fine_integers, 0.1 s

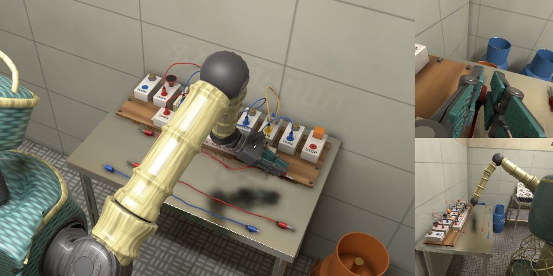R 763 -415 936, 16 -88 -44, -99 -12 -11, 13. Base. Camera -319 -665 2198, 62 30 -72, 47 -88 4
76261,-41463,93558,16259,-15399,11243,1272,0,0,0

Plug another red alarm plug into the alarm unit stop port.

75110,-38972,96223,15629,-18991,10008,0,2,0,-2
